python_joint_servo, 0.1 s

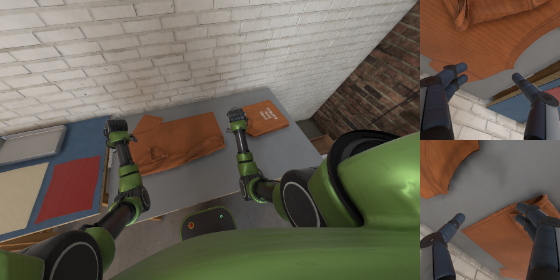R joints 6 11 97 -16 -60 -152, 633 -305 107, 21 0 -98, -85 50 -17, 90, tips 0 -54 145, 12 53 147, -12 53 147. L joints 8 22 86 -34 -101 -72, 637 357 118, 36 0 -93, -45 88 -18, 79, tips 0 48 146, 12 -47 147, -12 -47 147. Torso joints 664. Base. Head -15 58. Camera 101 -17 855, 51 -14 -85, -26 -97 0
right.servo_j([0.112, 0.195, 1.688, -0.279, -1.043, -2.654])
right.gripper.move(0.090)
right.move_thumb(0.000, -0.054, 0.145)
right.move_index(0.012, 0.053, 0.147)
right.move_middle(-0.012, 0.053, 0.147)
left.servo_j([0.148, 0.375, 1.507, -0.600, -1.755, -1.253])
left.gripper.move(0.079)
left.move_thumb(0.000, 0.048, 0.146)
left.move_index(0.012, -0.047, 0.147)
left.move_middle(-0.012, -0.047, 0.147)
torso.move(0.664)
base.move(0.000, 0.000, 0.000)
head.move(-0.260, 1.013)

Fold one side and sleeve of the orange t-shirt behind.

left.servo_j([0.137, 0.317, 1.597, -0.557, -1.800, -1.230])
left.gripper.move(0.090)
left.move_thumb(0.000, 0.054, 0.146)
left.move_index(0.012, -0.053, 0.147)
left.move_middle(-0.012, -0.053, 0.147)
